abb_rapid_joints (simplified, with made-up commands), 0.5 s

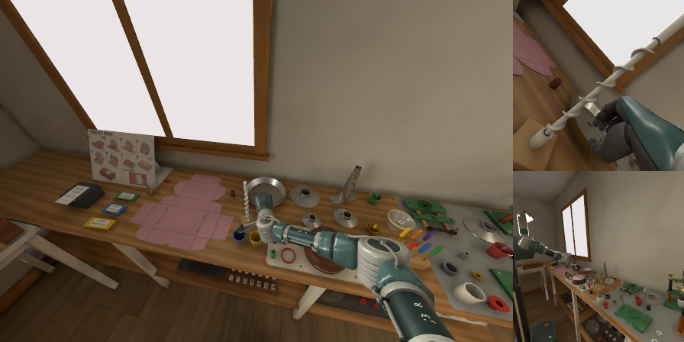R joints 59 12 -101 77 -17 -53 91, 629 114 71, 53 3 -85, 78 38 50, 22, tips 15 29 124, 21 65 125, 4 65 125, -12 66 122, -28 68 109. Torso joints 797. Base. Camera 137 18 727, 73 18 -66, 23 -97 0
MoveAbsJ [58.6,12.5,-101.0,76.8,-16.9,-52.6,90.9], v10, fine, tool0;
g_MoveTo 21.5;
Set_thumb [14.5,28.8,124.0];
Set_index [21.0,65.2,125.2];
Set_middle [4.1,65.4,125.1];
Set_ring [-12.4,66.1,121.7];
Set_little [-27.7,67.8,109.1];
Set_torso [797.4];
Set_base [0.0,0.0,0.0];

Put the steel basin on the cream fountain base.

MoveAbsJ [57.5,11.8,-100.9,74.7,-18.2,-51.7,91.3], v30, fine, tool0;
g_MoveTo 21.8;
Set_thumb [14.6,28.5,124.1];
Set_index [21.0,65.0,125.0];
Set_middle [4.1,65.6,125.2];
Set_ring [-12.5,66.0,121.7];
Set_little [-27.6,67.7,109.1];
